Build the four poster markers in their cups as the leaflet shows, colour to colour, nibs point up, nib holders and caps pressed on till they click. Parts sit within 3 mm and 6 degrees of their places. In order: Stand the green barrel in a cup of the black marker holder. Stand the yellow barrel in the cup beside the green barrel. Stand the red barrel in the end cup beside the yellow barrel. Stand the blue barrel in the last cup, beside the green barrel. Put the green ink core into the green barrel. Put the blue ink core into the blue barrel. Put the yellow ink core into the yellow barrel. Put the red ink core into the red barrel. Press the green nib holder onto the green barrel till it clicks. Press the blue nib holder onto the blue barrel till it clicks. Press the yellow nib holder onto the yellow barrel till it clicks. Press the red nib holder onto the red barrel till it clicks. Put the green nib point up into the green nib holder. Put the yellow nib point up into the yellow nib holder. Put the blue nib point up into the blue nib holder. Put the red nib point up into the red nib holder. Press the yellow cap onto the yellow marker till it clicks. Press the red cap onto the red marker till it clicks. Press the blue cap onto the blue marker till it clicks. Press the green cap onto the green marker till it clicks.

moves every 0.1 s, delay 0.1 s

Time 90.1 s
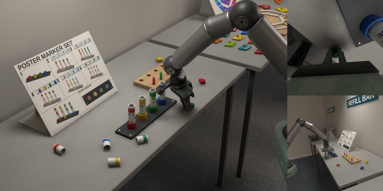C530 R542726618530594516453500588018e580609572

R497474499493499509500
R494478499490499513500
R492480499490498515500
R491481497490498516500
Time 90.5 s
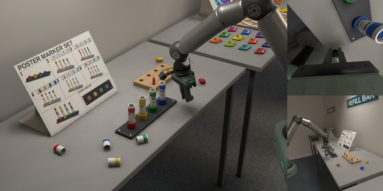C530 R540714618513599506452501587018e590601575

R489481497489498516500
R488481497489498516500
R487483497489499516500
R487484497489499516500
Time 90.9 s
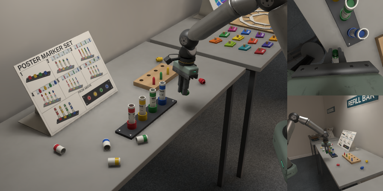C530 R535706617489599491448502586018e601596580

R486484497489498515500
R484484497489498515500
R483485497489498516500
R484486496489498516500
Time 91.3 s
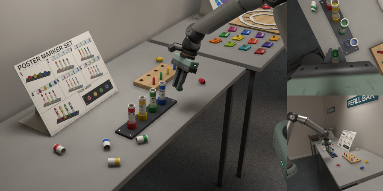C530 R529699615466591475446503584018e608594586

R483487496489498516500
R482488496489499516500e503506515
R482489496489499516500
R482489495489498516500
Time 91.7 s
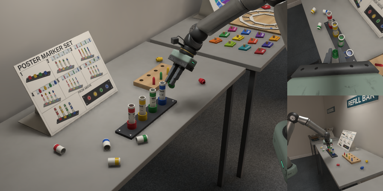C530 R521693614446574461443502582018e611596592

R482490496489498516500
R481491496489498515500
R480492496489498515500
R480494496490499515500
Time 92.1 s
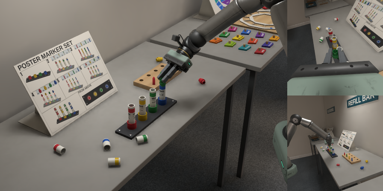C530 R512689612432552448440501580018e611601602

R481501496492499513500
R484506497494499509500
R491505498496500505500
R497501499
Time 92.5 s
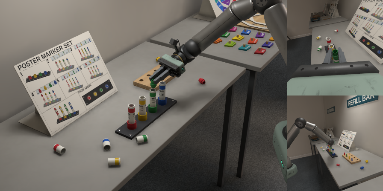C530 R504690611426534442439499579018e608609611

R500500500
hold
R500501500
R500504500
R500508500
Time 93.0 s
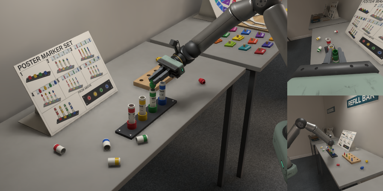C530 R504690611425533443439499579018e608610613

R500508500
R500507499
R500505499
R500503500
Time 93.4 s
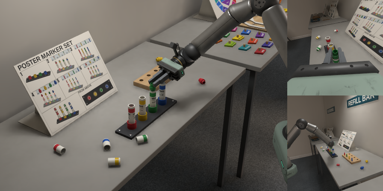C530 R504693611425533442439499579018e607612614

hold
R500501500
hold
hold
R500505500
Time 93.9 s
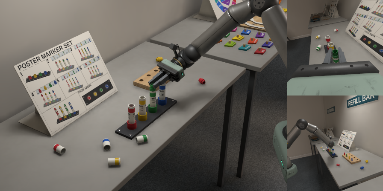C530 R504694610425533443439499579018e607613614

R500509500
R500513501
R500516501
R501515501
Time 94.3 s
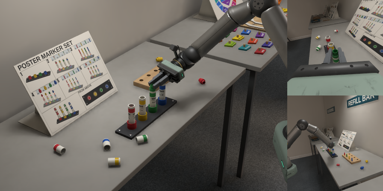C530 R504695610425531442439499579019e606614616

R501513501
R500507501
R500500500
R500496500
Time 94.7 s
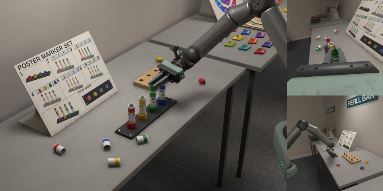C530 R504695610425531442439499579018e607614616

R501494500
R501496501
hold
hold
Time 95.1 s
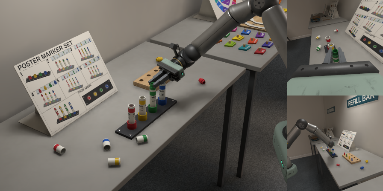C530 R504693610425533442439499579018e607612614

R500502501
R500504501
R500504500
R500502500501500500519
hold
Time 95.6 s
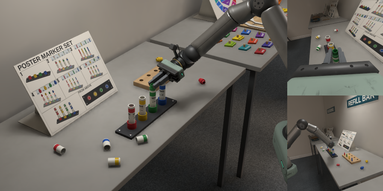C530 R504694610425533442439499579018e607613615

hold
hold
hold
hold
R502489505
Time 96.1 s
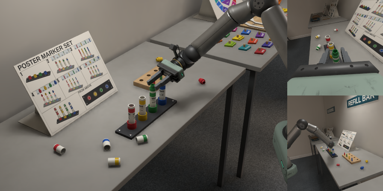C530 R504695611425533443439499579037e607613615

R505480513500501499515
R512481528501504498500
R518489541501507496500
R521494548500510494500
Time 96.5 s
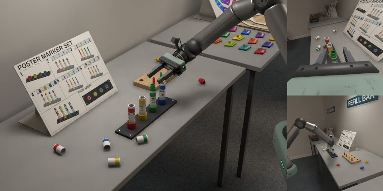C530 R507688617424535445441499581052e610609613

R520498549501511493500
R520500549501512493500
R521502549501512493500
R520503549501512493500
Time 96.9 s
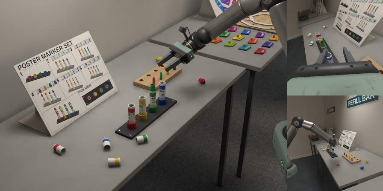C530 R516687636420542456453503588052e616607613

R520504550501512493500
R520506550502512493500
R520507549502512493500
R520508549501512493500
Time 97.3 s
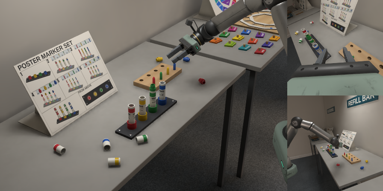C530 R527689661419552474473506596052e618608615

R519508549501513493500
R519509549501513493500
R519510549501512493500
R519511549502512493500
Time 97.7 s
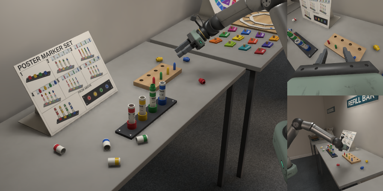C530 R536692682422561490493507599052e618611619

R519512548502512493500
R518514548501512493500
R518516549501513493500
R517518547502512493500
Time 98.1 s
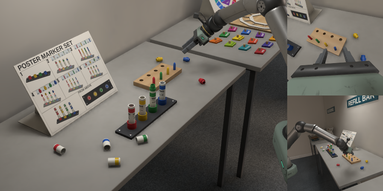C530 R544697702427569503509506599052e616619625

R516520546502512493500
R512525545501512493500
R509529540501510494500
R504529527501506497500
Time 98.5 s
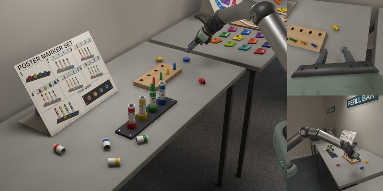C530 R553707725439577518530502595052e613631633

R500523515501503499500
R499513507
hold
hold
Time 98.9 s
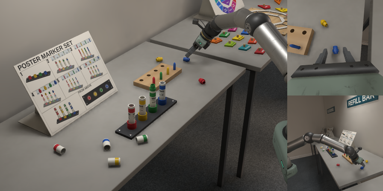C530 R554717733443579522536500593052e611642638

hold
R498509500
R496517501
R495518502
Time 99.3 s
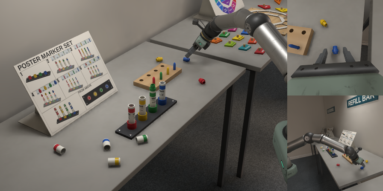C530 R554718733443579522536500593052e611643638

R495515501500499500500
R497510500
R499506500
hold
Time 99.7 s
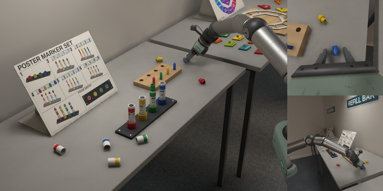C530 R552725734443579522535500594052e610648639

hold
R500500500500500500460
R500500500500500500460
R500500501500500500460
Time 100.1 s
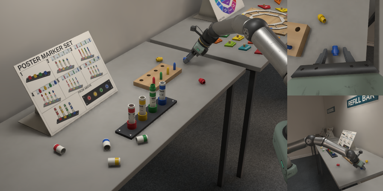C530 R552725734443579522535500594052e610649640

R500499500500500500475
R500500500
hold
hold
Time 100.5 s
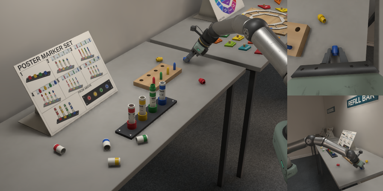C530 R552725734443579522535500594025e610649640

hold
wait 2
R502490498
R505480495500498500500e500484494
R515477484500495500500
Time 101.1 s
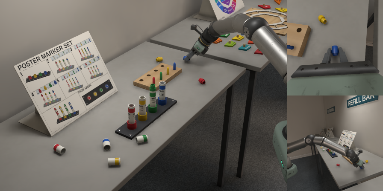C530 R552722733442579522535500594025e610647639

R525482474500492500500
R532488468500490500500
R532497466499490500500
R532505466499490500500
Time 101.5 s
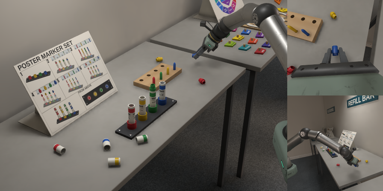C530 R563716721440579515523499597025e616632634

R531510469500490500500
R521514478500493500500
R512516488499496499500
R505516494
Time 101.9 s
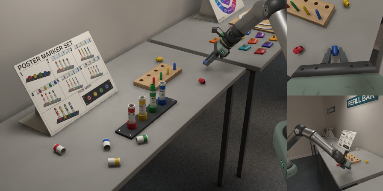C530 R574720710438578508512499599025e625624631

R502514499
R500509500
R500505500
hold
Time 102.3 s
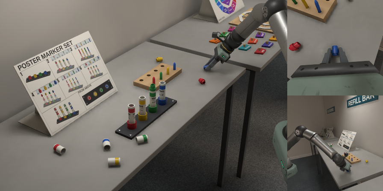C530 R575725709439579506511500599025e625626633

hold
hold
R500500500500500500524
hold
hold
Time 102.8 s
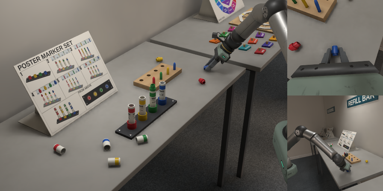C530 R575726709439579507511500599043e625626633

hold
hold
hold
R500492500500500498500
R500485500500500494496
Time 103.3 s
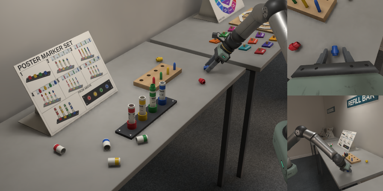C530 R575726709439579507511500599049e625626633

R500486500499500488500
R499491500498500484500
R498494499498500483500
R499494500499500483500
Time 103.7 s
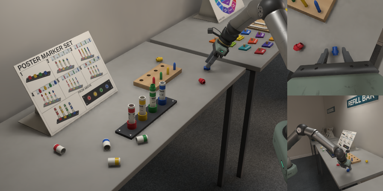C530 R575720709452588505511500599045e617623629

R498494500499500483500
R497494500498500482500
R496494500498500482500
R496496501499500483500
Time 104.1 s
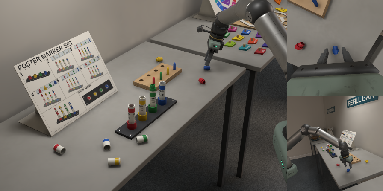C530 R574717709477597502511500599045e606626626

R495498501499500483500
R495501500499500482500
R496505500499500483500
R498507500499500486500
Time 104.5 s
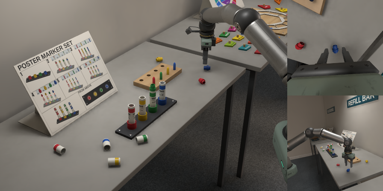C530 R572716709504600500511500599045e595635625

R499505500499500492500
hold
R501500500
hold
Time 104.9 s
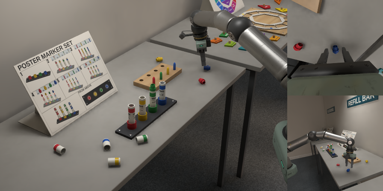C530 R571718709517598498511500599045e591642627

R500501500
R501508500
R502516500
R502518500
R501515500
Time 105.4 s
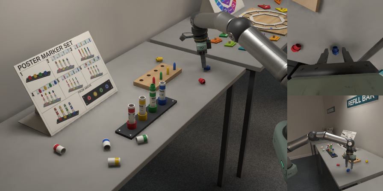C530 R572722709517598498511500599045e591643627

R500510500
R500505500
R500502500
hold
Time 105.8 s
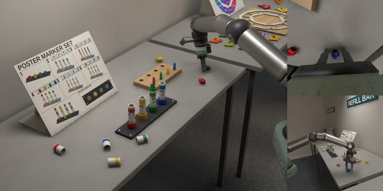C530 R572726709517598498511500599045e591645628

R500500500500500500460
R500500500500500500460
R500500500500500500473
hold
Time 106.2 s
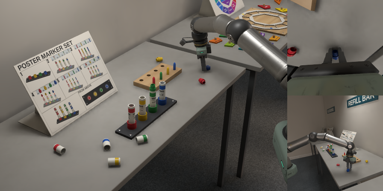C530 R572727709517598498511500599018e591645628

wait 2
R499487499
R497473496500499502500e500484493
R492465488499498508500e504469487
R486464480497497514500e512459483
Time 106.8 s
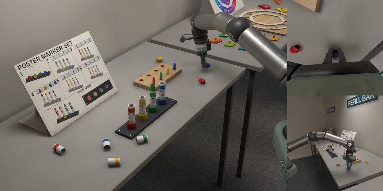C530 R572721708516599498510500599018e591642626

R483467475497497517500e515458482
R482473472497496518500
R480477470497496518500
R479479470497496518500
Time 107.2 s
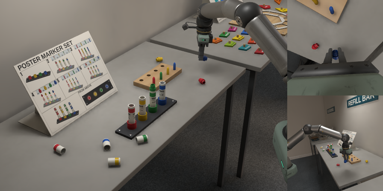C530 R564707698492600495505505600018e597623618

R479481469497496519500
R479483468497496519500
R478484467497496518500
R478485467497496518500
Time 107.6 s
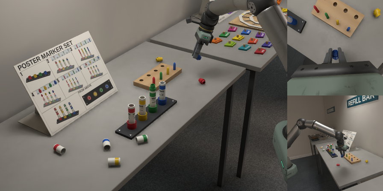C530 R554698684464593491497508600018e605610611

R478486467497496518500
R479488467497496518500
R478489466497496518500
R478490466497496518500
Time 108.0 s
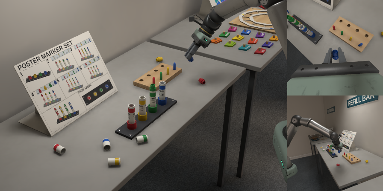C530 R544692669441579485488510599018e613603606

R478491466497496518500e508494495
R478491466497496519500
R477492465497496519500
R478494466497496518500
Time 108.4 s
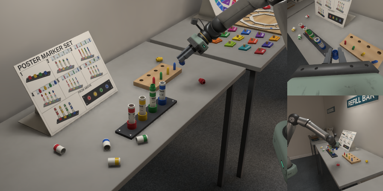C530 R533687654422559478479508597018e617600604

R478496466497496518500
R477497465498496518500
R477500464498497518500
R477503464497497517500
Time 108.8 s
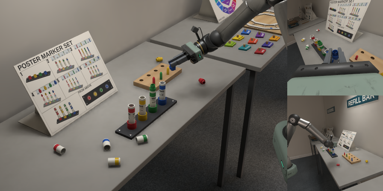C530 R523685639410535472472504596018e617602606

R482509471498497512500
R488513480499498506500
R495509490
hold
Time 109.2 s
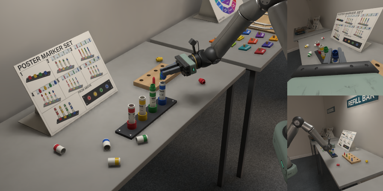C530 R514689626407517468468501595018e612607611

R500501500
hold
hold
hold
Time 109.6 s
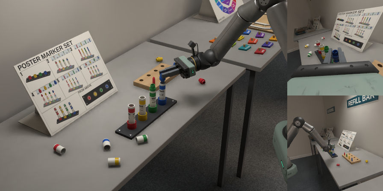C530 R514690625407516468467501595018e612608612

R500503500
R500507500
R500508501
R500507500
R500506500
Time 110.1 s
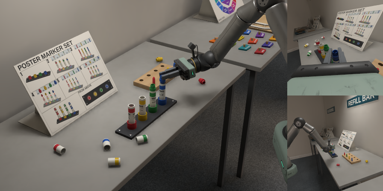C530 R514692626407516468467501595018e611609613

R500504500
hold
hold
R500505500
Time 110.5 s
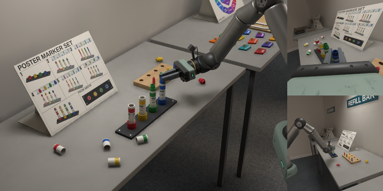C530 R514694626407516468467501595018e610610614

R500509500
R500513500
R500516500
R500515500
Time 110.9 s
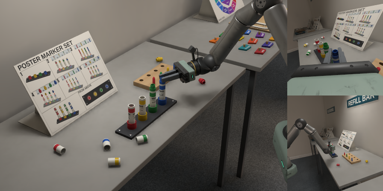C530 R514695626406514467467500594019e610611615

R501513500501500496500
R501507500
R501500501
R501497500
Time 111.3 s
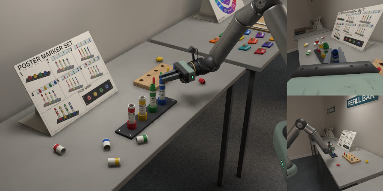C530 R514695625407514467467500594018e610612615

R501494500
hold
hold
hold
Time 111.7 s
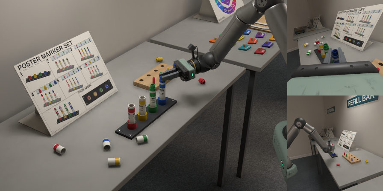C530 R514693626407516468467500594018e611610613

R500502500
R500504500
R501504500
R501502500500500500519
hold
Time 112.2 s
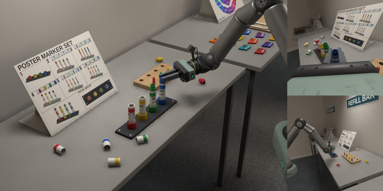C530 R514694625407516468467501594018e610610614

hold
hold
hold
hold
R500487501501500499500
